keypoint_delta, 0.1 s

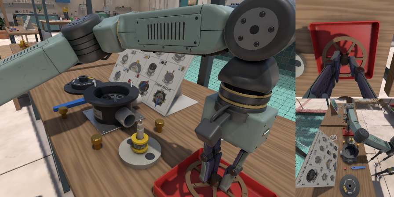R 136 260 221, 0 100 0, 61 0 -79, 20. Camera 331, 1 45 89, 100 -3 0

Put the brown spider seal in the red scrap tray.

R501501501501500494495500501
